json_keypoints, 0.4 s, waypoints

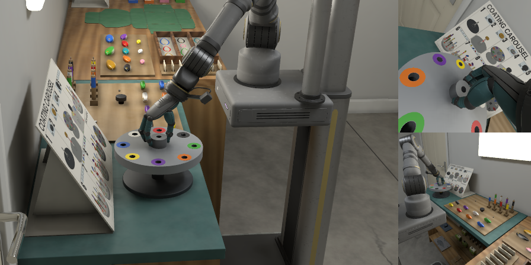R 405 396 117, 0 0 -100, 96 28 0, 30, tips 14 16 105, 17 60 106, 3 57 105. Base. Camera 529 1759 785, -15 -89 -43, -99 14 5
{"arm": {"points": [404.9, 396.3, 237.0, 380.6, 389.2, 117.0, 428.5, 403.2, 116.9], "thumb": [13.7, 15.9, 104.6], "index": [17.1, 59.5, 105.5], "middle": [3.3, 57.4, 105.5]}, "base": [0.0, 0.0, 0.000]}

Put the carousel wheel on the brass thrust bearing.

{"arm": {"points": [404.7, 396.3, 216.5, 387.4, 391.4, 96.5, 421.1, 401.2, 96.4], "thumb": [14.9, 39.5, 97.6], "index": [16.9, 41.8, 100.4], "middle": [4.6, 49.4, 103.1]}, "base": [0.1, 0.0, 0.000]}
